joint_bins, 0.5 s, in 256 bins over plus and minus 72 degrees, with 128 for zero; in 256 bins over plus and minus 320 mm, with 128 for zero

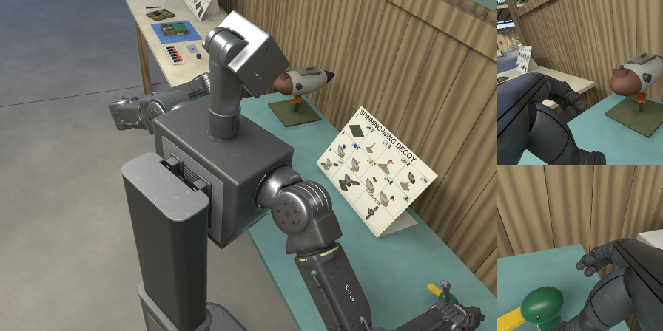R joints -20 49 13 82 45 -21 63, 449 -562 904, 57 32 -76, 52 -85 3, 71, tips 12 -3 105, 20 80 106, 5 81 106, -8 34 55, -18 33 50. L joints -4 60 1 112 19 -49 85, 545 427 1087, 57 -22 -79, -66 -69 -29, 50, tips 12 -7 104, 20 -70 105, 6 -70 105, -8 -34 55, -18 -33 50. Torso joints 854. Base. Camera -400 -467 1888, 56 48 -67, 70 -71 8

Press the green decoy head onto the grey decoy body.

135 121 126 119 125 131 128 223 128 128 128 128 128 128 128 128 128 128 128 128 128 128 128 128 128 128 128 128 128 128 158 128 128 128 128 128 128 128 128 128 128 128 128 128 128 128 128 128 128 128
